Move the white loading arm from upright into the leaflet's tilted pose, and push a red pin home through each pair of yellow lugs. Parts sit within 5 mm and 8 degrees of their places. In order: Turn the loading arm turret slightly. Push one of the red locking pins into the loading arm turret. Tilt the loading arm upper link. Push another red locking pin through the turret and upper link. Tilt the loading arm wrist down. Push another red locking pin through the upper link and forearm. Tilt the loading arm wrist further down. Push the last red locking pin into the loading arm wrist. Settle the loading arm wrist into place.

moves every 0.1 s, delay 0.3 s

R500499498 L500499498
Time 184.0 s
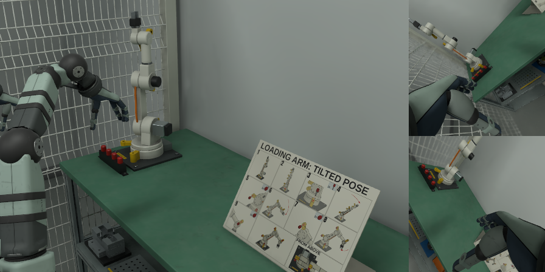C522 R432608545500600500566500575081t513490603i518589604m503590605r489590602e402593464 L348624588501600500434501425081t513510603i518411604m503411605r489410602e342587511

hold
Li501500500r500509501
Lm501500500r500536496
Li502500500m502500500r502553473
Lr502543457
Lr502519463
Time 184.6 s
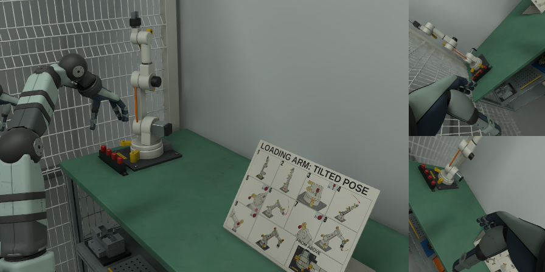C522 R432607545500600500566500575081t513490603i518589604m503590605r489590602e402593464 L348624588501600500434501424081t513510603i518411604m503411605r489417603e342587511

hold
Lr500501494
Lr500499496
R500498498 L500497499
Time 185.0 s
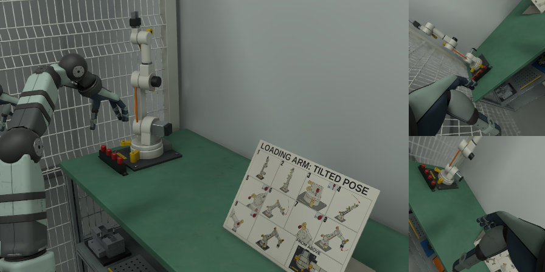C522 R432607545500600500566500575081t513490603i518589604m503590605r489590602e402593464 L348624588501600500434501424081t513510603i520411604m505411605r491467561e342587511

R500493498e501493501 L500492499e500493501
R500486498e501485500 L500485498e501485501
R500479498e501480501 L500479498e501480500
R500474498e499481504 L500474498e498479501
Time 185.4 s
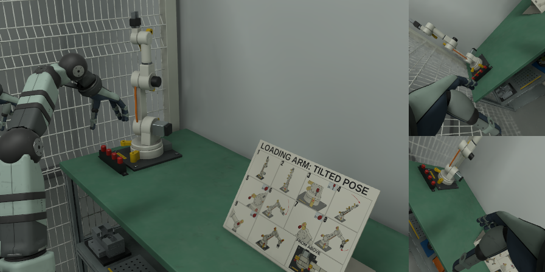C522 R432606545500600500566500575081t513490603i518589604m503590605r489590602e402592465 L348623588501600500434500424081t513511603i520411604m505411605r491466556e341586511

R500473499e499481505 L500472498e497478501
R500476499e500480503 L500476498e499478501
R500479498e501479501 L500479499e501479501
R501478498e501479501 L501478499e500479501
